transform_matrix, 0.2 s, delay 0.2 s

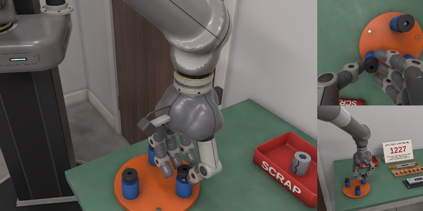R 451 433 880, 0 0 -100, -88 -47 0, 25, tips 0 -22 175, 30 16 176, 0 26 179, -30 17 177. Base. Camera 881 323 1315, -82 11 -56, 13 99 1
matrix: 0.470 -0.882 0.001 0.451 -0.882 -0.470 -0.002 0.433 0.002 0.000 -1.000 0.880; gripper: 0.025; thumb: 0.000 -0.022 0.175; index: 0.030 0.016 0.176; middle: 0.000 0.026 0.179; ring: -0.030 0.017 0.177
base: 0.000 0.000 0.000

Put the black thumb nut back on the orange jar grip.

matrix: 0.470 -0.883 0.001 0.451 -0.883 -0.470 -0.002 0.433 0.002 0.000 -1.000 0.876; gripper: 0.009; thumb: 0.000 -0.016 0.172; index: 0.030 0.017 0.176; middle: 0.000 0.014 0.175; ring: -0.030 0.017 0.176
